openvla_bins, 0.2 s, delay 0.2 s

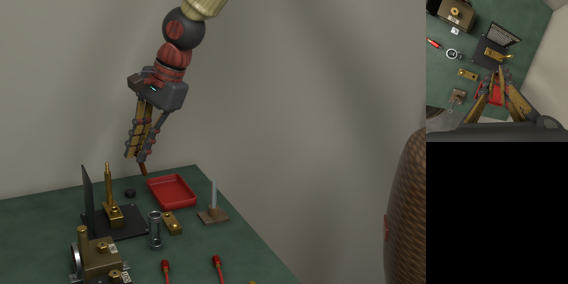R -155 20 1138, -36 84 40, -73 -52 44, 10. Camera 654, 1 -91 -42

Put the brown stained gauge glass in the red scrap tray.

135 127 135 150 116 113 0
